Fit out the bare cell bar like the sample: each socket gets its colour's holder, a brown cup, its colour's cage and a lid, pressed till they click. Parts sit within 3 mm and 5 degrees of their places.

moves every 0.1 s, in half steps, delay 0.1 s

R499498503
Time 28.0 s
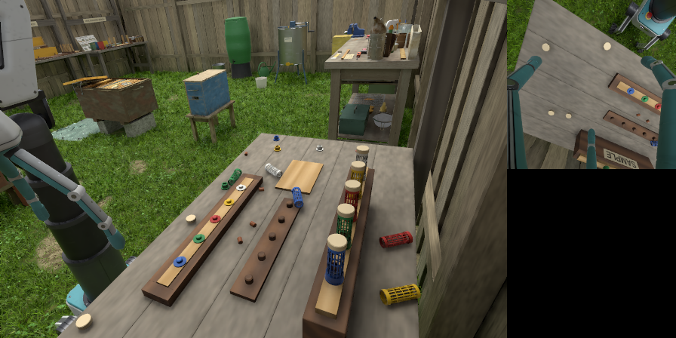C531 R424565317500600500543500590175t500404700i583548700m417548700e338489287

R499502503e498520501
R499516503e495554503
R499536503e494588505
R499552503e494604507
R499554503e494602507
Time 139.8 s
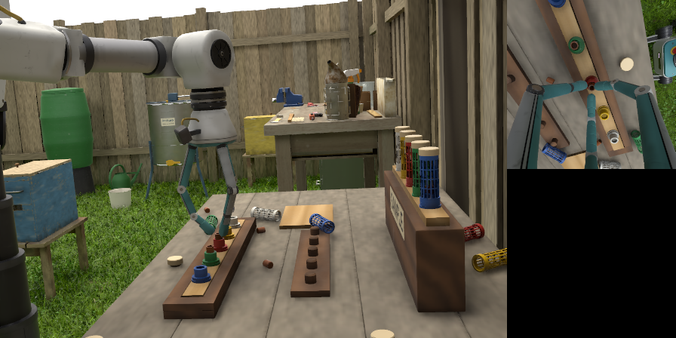C509 R481565499500600500447500585019t500484699i514508699m487508699e406484446

R497480508500502500500i499500500
R497470527500510500500
R494468553500520500500t500499500i500500499m498501500
R491476594500534500500e534504534
R487490628500548500500i501500500
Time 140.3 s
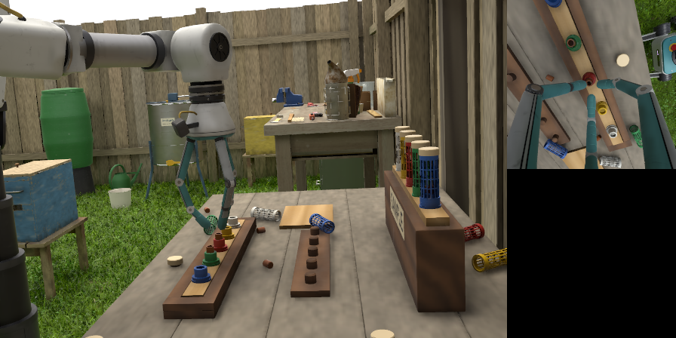C509 R480561503500600500452500588021t500483699i515509699m485508699e408483448

R484502655500558500500
R481510665500562500500
R480512670500564500500
R480514670500566500500
R480514672500566500500
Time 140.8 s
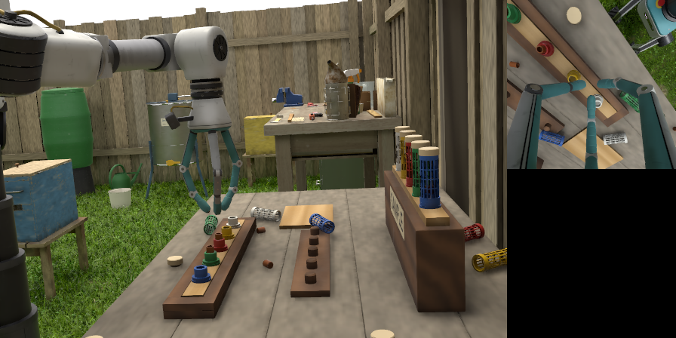C509 R477562533500600500488500599023t500483699i516509700m484509699e419491465

R482514671500566500500
R480512672500566500500
R482512671500566500500
R480512672500566500500
R480514670500566498500
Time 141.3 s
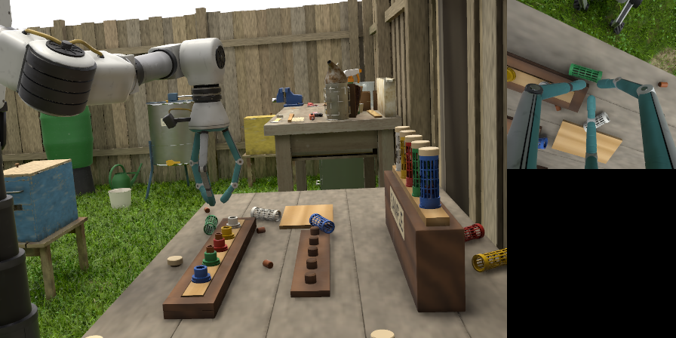C509 R474565565499600500532500595023t500483699i516509700m484509699e426499491

R481512665500564498500e511520644
R480512657500562498500
R485508629500550498500
R487506594502536500500
R492502555502522500500
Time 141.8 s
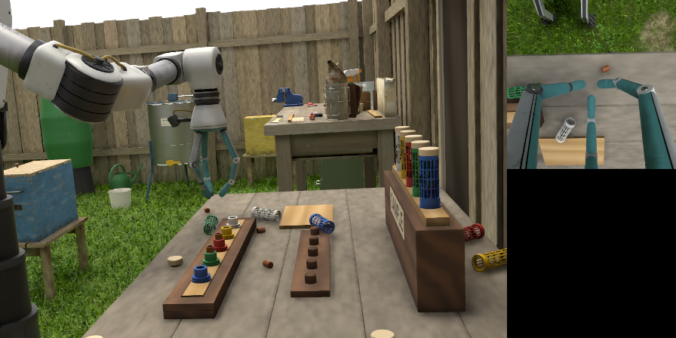C509 R472567595500600499566501575023t500483699i516509700m484509699e428502517

hold
hold
hold
R498498502500500498500
hold
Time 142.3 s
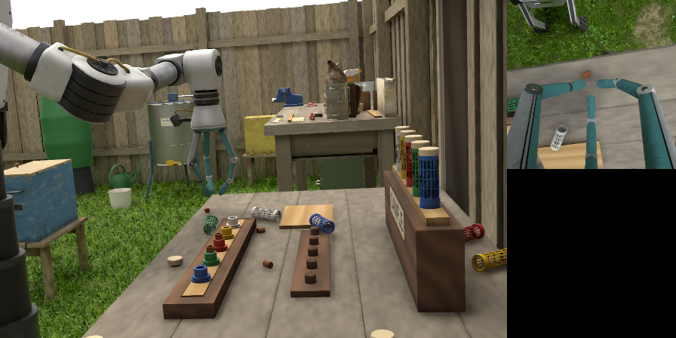C509 R471567600500600500571500570023t500483699i516509700m484509699e427503520

hold
R494506501
R486514504
R476530505
R469540508
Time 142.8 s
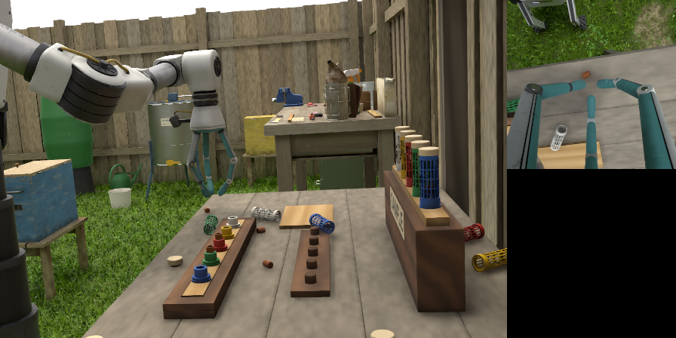C509 R470569600500600500571500570023t500483699i516509700m484509699e426504520

R471546508
R479542507
R488530503
R492520503t500503500i497499500m502499500
R496510502t500505500i495498500m504498500
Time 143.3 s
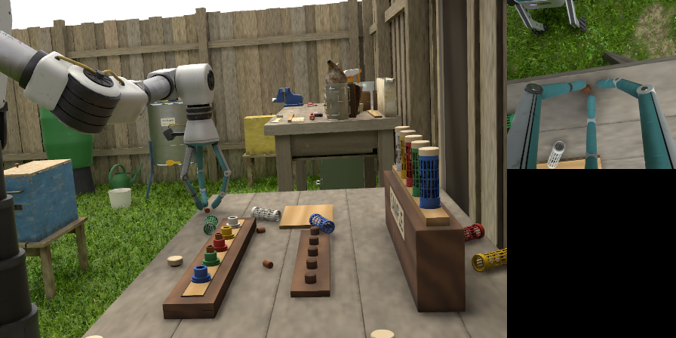C509 R466577601500600500571500570022t500483699i515509700m485509699e424508520

Rt500505500i496498500
Rt500505500i496497500m504498500
Rt500501500i500499500m501500500
Rt500503498i495497498m505497498
hold
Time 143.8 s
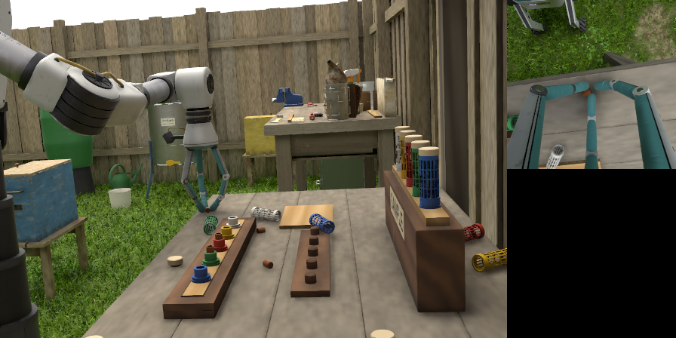C509 R466577601500600500571500570012t500488700i510506699m488507700e424508520

R498494500t500504499i495498498m505496498
R500486496502502500500
R505472477512504499500
R512458452524508499500m503495499
R520448413542512497500
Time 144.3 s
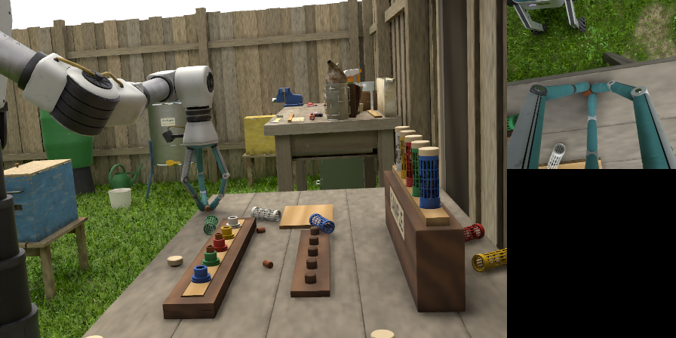C509 R466575600501600503572498569007t500489699i505503697m490507699e423508514

R528440380558518497500e444530303
R535440355570520498500
R540442344576522499500
R539456340581522501500
R541470338581520503500
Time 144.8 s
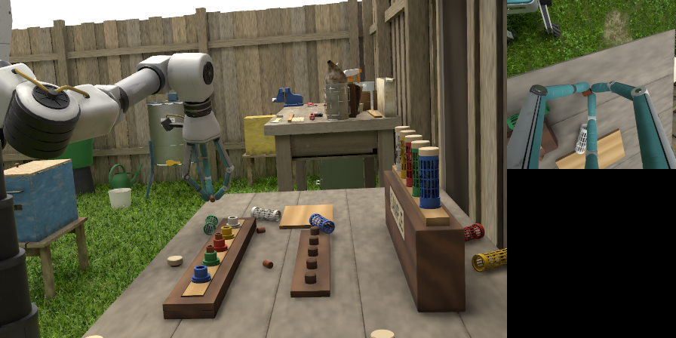C509 R473565579504591542579471554007t500489699i505503697m489507699e408515476

R543486338583520504500
R545498338583518506500
R544506342582518508500
R543508352578516509500
R533504383563512507500
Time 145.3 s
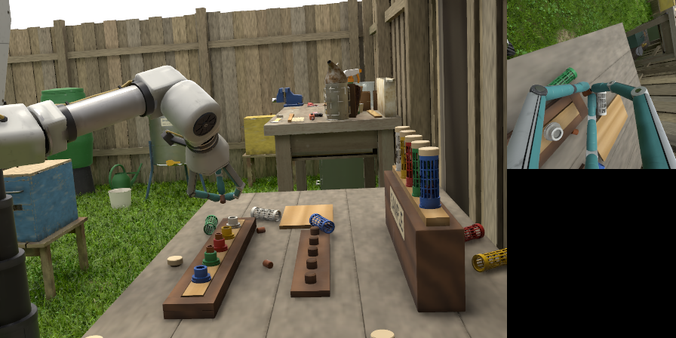C509 R481561550508556582586454522007t500489699i505503697m489507699e388517458

R523500419549508504500
R511496456
R506496481514502500500
hold
hold
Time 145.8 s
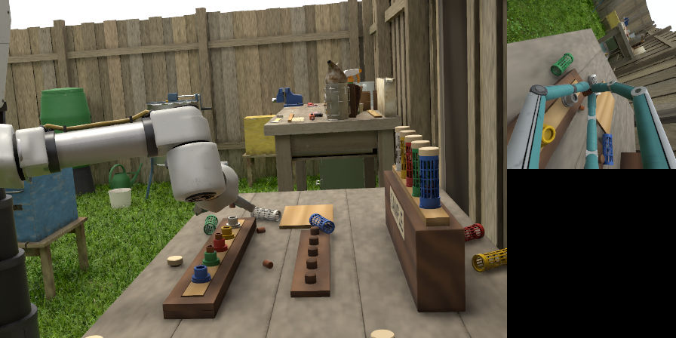C509 R485560537511533594588453506007t500489699i505503697m489507699e386519459

hold
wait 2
R496506502500500498500
R494516501
R494524501500500496500
R494526501
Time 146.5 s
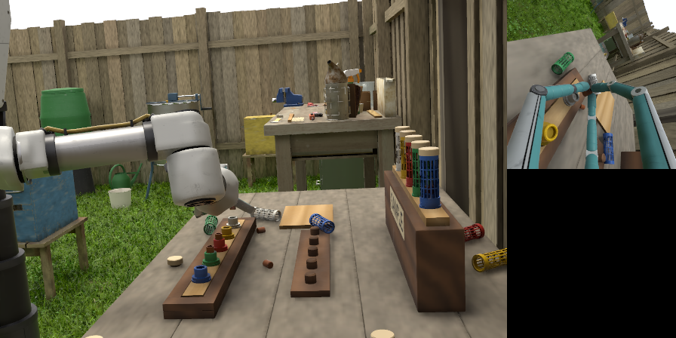C509 R485562537512532594587452506007t500489699i505503697m489507699e386520460

R496522502
R498516502
R498510500m504494498
R498506496
R497502494
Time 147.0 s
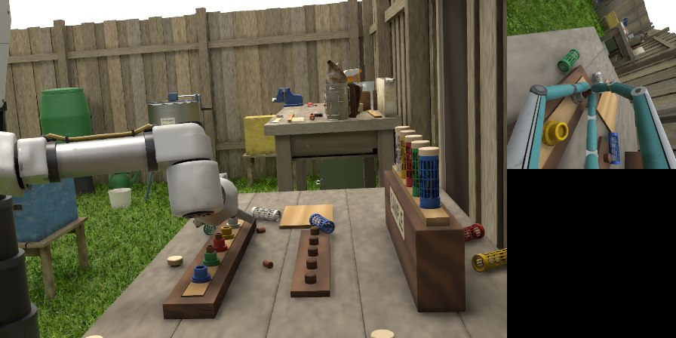C509 R485566536512532594587451506007t500489699i505503697m489507699e386521461

R497500494
hold
Rt500502499m503496498
Rt500501500m501499500
Rt500499500i501500500m499500500
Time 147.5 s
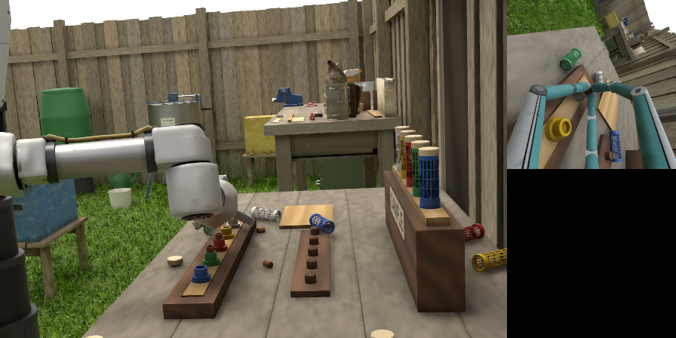C509 R484566536512532594587451506007t500489699i505503697m489507699e386521461

Rt500499500i501501500m498500500
Rt500498500i502501500m498501500
Rt500497500i503502500m497501500
Rt500494500i507504501m495503500
Rt500494500i509505501
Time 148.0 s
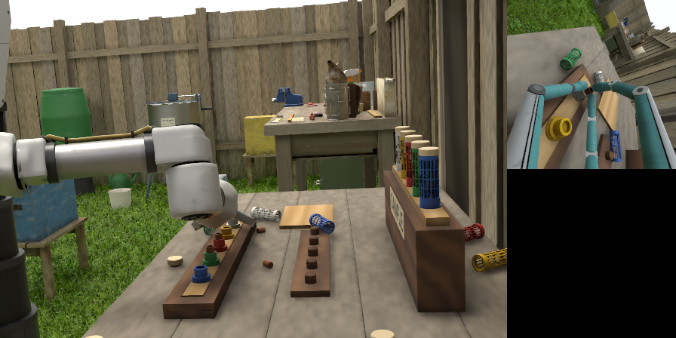C509 R484566535512532594587451506016t500484699i509506697m485509699e386521461

Rt500495500i507504502
Ri505502501
R498496502498500500500
R498490502494500501500
R498480502484500502500
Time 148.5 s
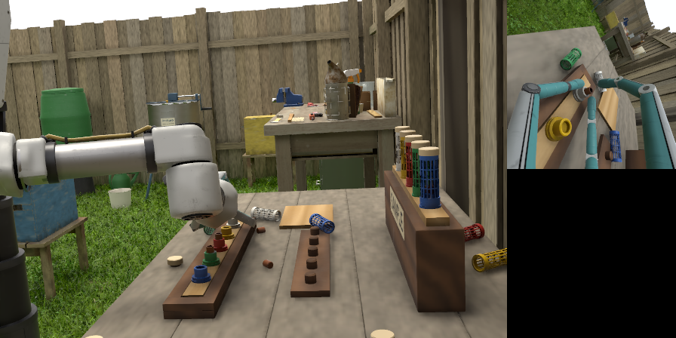C509 R484566535512533594587451506028t500479699i517510699m483510699e386521460

R498466504470500504500
R501456508452500506500t500502500i499500500m502499500
R501458512436500508500t500504500i497498500m504497500
R504466516425500509500t500504500
R506474517419500510500t500504500i497498500m504498500
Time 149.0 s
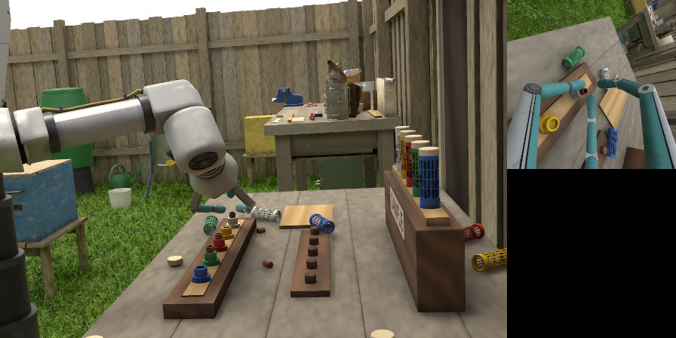C509 R484562536509561579589459521021t500483699i515508699m486508699e389513454

R508478517417500510500t500504500i497499500m504498500
R508482517414500508500t500504500i497499500m504498500
R508484517414502508500t500504500i497498500m504498500
R508486517412502508500t500504500i497498500m504498500
R508486517416502508500t500504500i497498500m504498500
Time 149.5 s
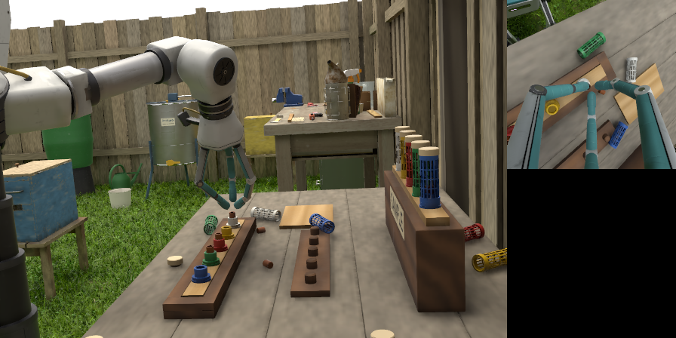C509 R486561536504594534591483538008t500490699i510506699m492505699e407503460

R508488515430500506500t500504500i497498500m504497500
R507490511446500504500t500504500i497498500m504497500
R503492506t500504500i497498500m504498500
Rt500504500i497498501m503498500
R498496502494500501500t500504500i496498501
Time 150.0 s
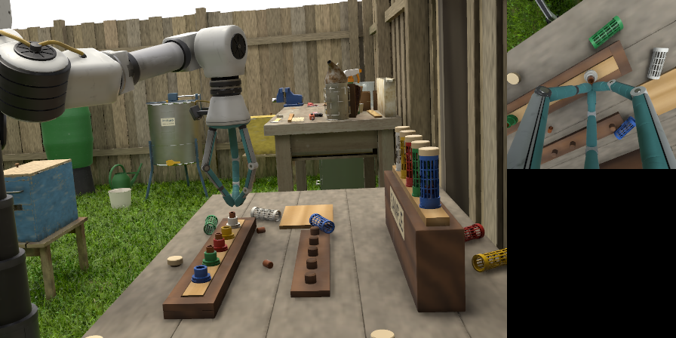C509 R487560535500600501591499541000t500494700i507504700m495503700e419497472

Ri495498500
Rt500506498i493497497m508495497
Ri494497497m507495497
hold
R498498502t500506497i494496497m508495496
hold
R496500502t500507498i493496497
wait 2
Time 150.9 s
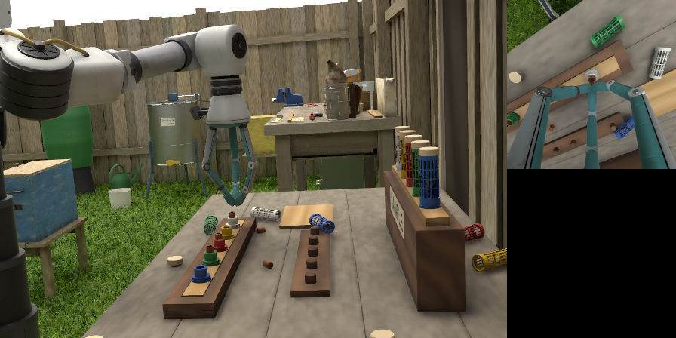C509 R487560535500600500591500541000t500495700i506503700m496504700e420497473

Rt500506498m507495497
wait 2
R493502509
R489506511
R488516514t500505497
R491522509m507496497
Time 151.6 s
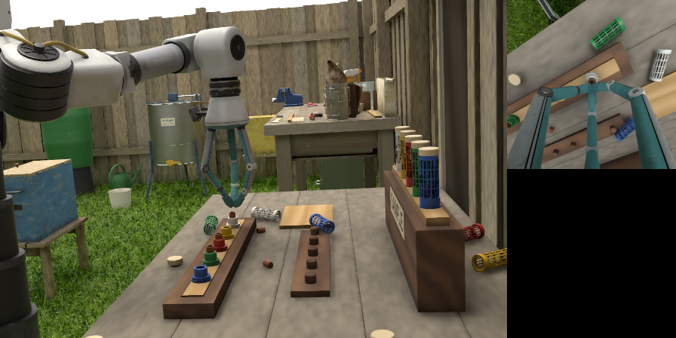C509 R485562536500600500591500541000t500495700i506503700m496504700e419498473

R495530507t500505498
R498532502
R498530502
R496534502t500508497i490494496m511493496
R498534502
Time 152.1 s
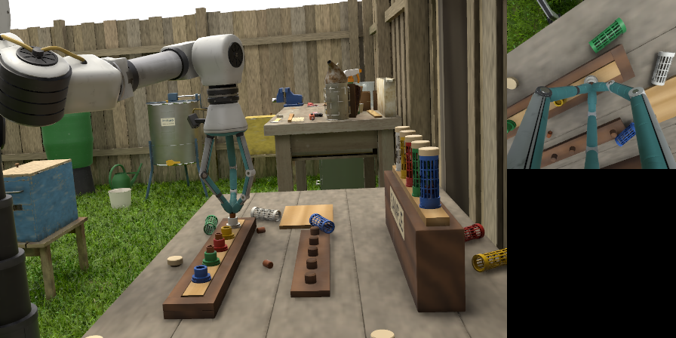C509 R485564537501600500591499541000t500495699i506503700m496503699e419499474

Rt500509498
Rt500510497i488494495m513492496
Rt500511497
hold
hold
R496516500t500509498i490495496m511493496
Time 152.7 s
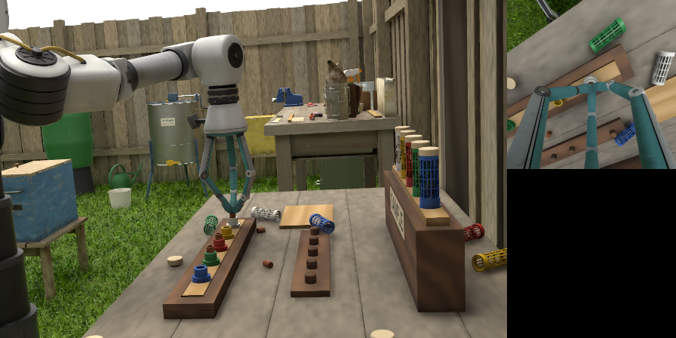C509 R485564537501600500591499541000t500495699i506503700m496503699e419499474

R496502500t500501500i497499498m503498499e501494492
R496498500t500492500i506504499m493503500
Rt500489501i508505500m490505501
Rt500490501m490505501
Rm490505502
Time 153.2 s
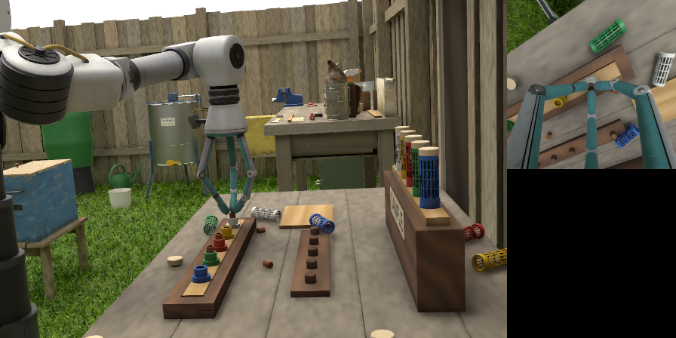C509 R485565537500600500591500541016t500485700i513507699m488507699e419499473

R498490502500498500500m497502500
R500484504500494500500i501501500
R503476506500478500500m501500500
R507474509500460502500t500497500i503502500m498501500
R511476511500440502500t500496500i504502500m497501500
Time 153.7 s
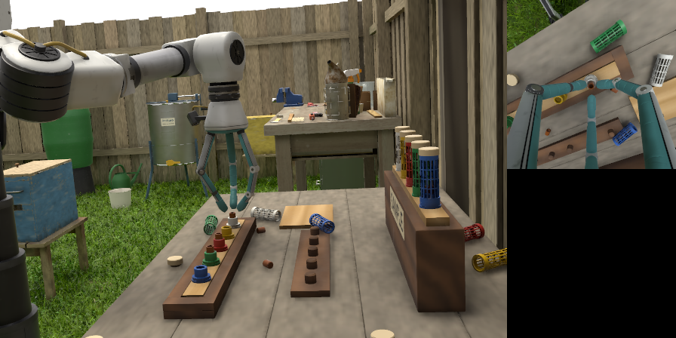C509 R486562537500600500587500549022t500483700i515509699m485509699e420497473

R514482512500426504500
R516486512500416504500
R516488512502412504500
R516488514502412504500
R516488514502412504500
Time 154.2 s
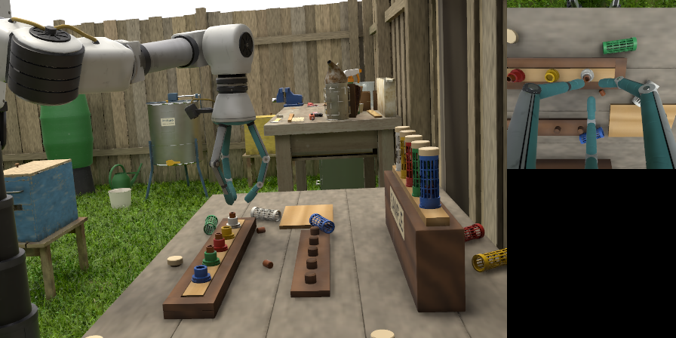C509 R489559539497600500550501587028t500479700i518510700m482510699e425491475

R516488514502410504500
R518488514504410504500
R516492514504410504500
R518494514506412503500
R516502514506412503500
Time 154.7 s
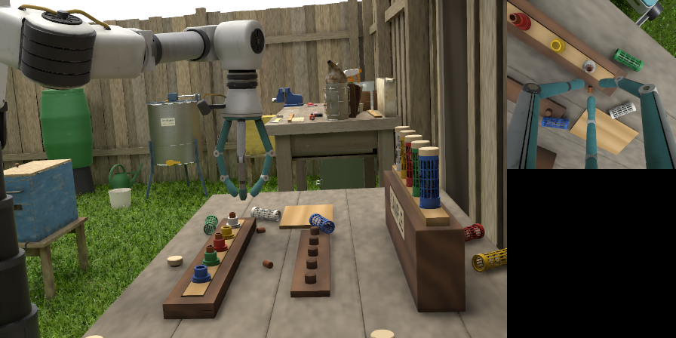C509 R492558541494600500493499600028t500479700i518510700m482510699e429486479

R518506512506412503500e516478520
R516514512506410503500e517482524
R516518514506410503500e515484526
R516522514508410501500
R516522514508412503500
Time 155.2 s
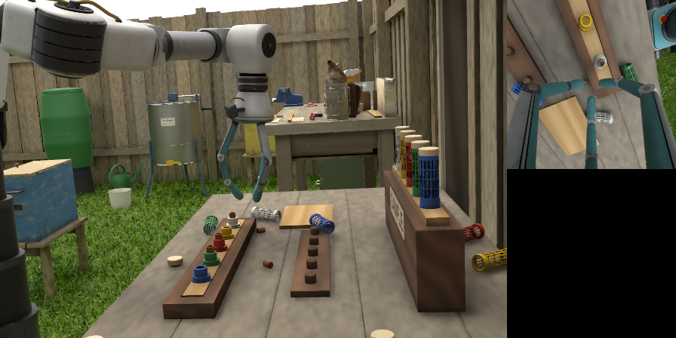C509 R495561544491600501438494578028t500479700i518510700m482510699e432483484

R516524514508412503500
R518522514508412503500
R516522514510412501500
R516520512510418501500
R511516509508434501500
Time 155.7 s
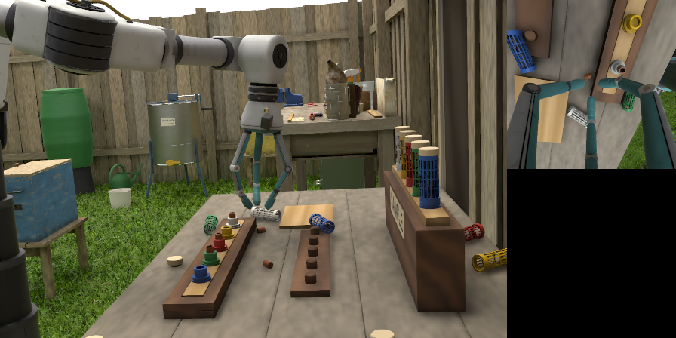C509 R499565546489599501405489531028t500479700i518510700m482510699e434482490

R509510507506452501500
R505506505504472500500
R500502504502486500500
R498500504500494500500
hold
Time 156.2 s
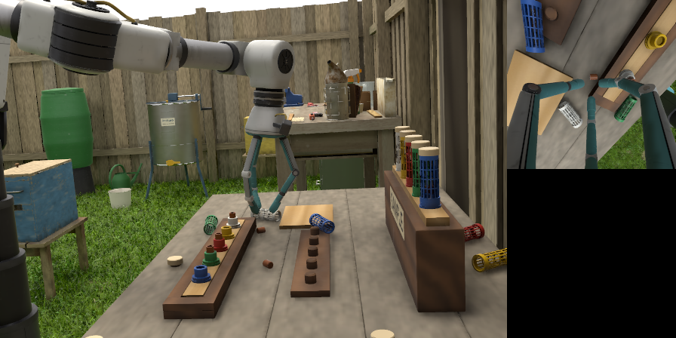C509 R500567547488599501401488509028t500479700i518510700m482510699e434482492

hold
hold
R500506498
R501516494
R505532487500502500500
R506542483
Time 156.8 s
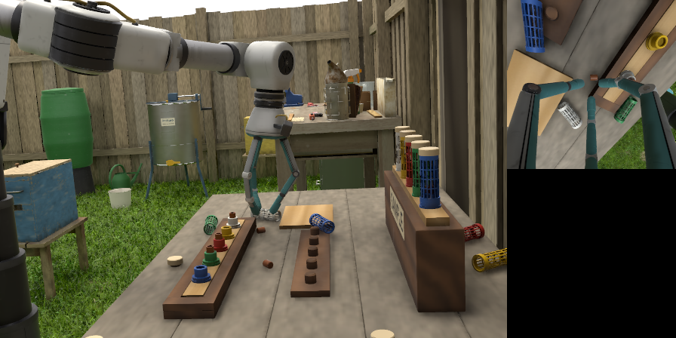C509 R500569546488599501401488509028t500479700i518510700m482510699e434483493

R504544485
R501538492
R500526498
R498516500
hold
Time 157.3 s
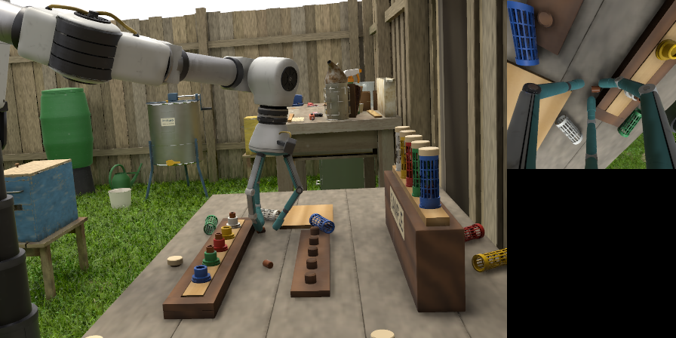C509 R501576544487599501401487510028t500479700i518510700m482510699e433486494

hold
hold
R498500502t500505500i496498500m504498500
hold
Rt500505500i496498500m504498500
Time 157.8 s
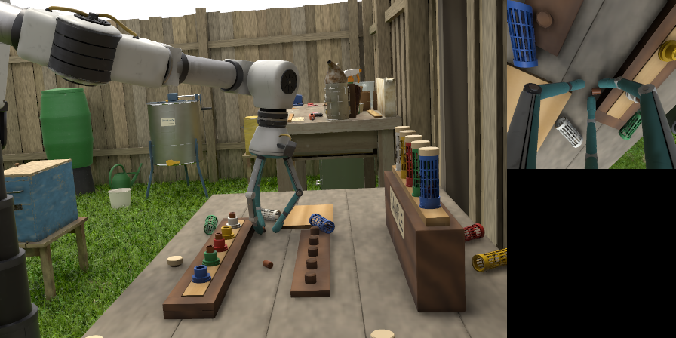C509 R501577544488599501401488510021t500484699i515509700m485508699e433486494

Rt500505500i496498500m504498500
Rt500505500i496498500m504498500
Rt500505500i496498500m504498500
Rt500505500i495497500m501500500
Rt500505500i500500499
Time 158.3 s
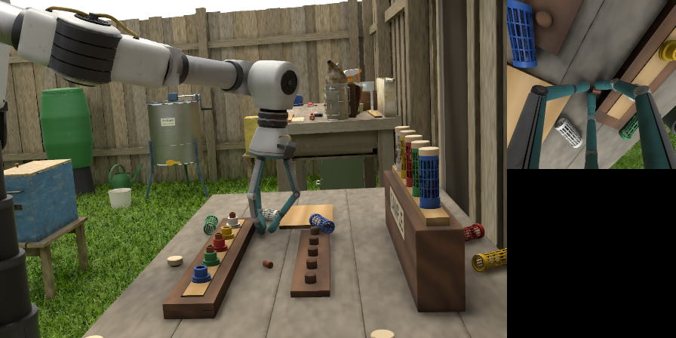C509 R501577544488599501401487510010t500492699i511506700m489506700e433486495

Rt500505500i500501499
Rt500501500i497499499m503499499
Rt500501499i494497499m505498498
Ri494496499m505497499
Rm504498499
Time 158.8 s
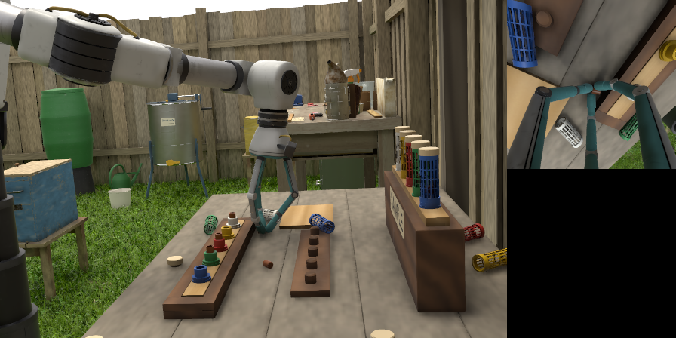C509 R501577544488599501401487510005t500496699i510505699m489505699e433486495

hold
R500498500
R502496498i495499499
R507496495
R517496488
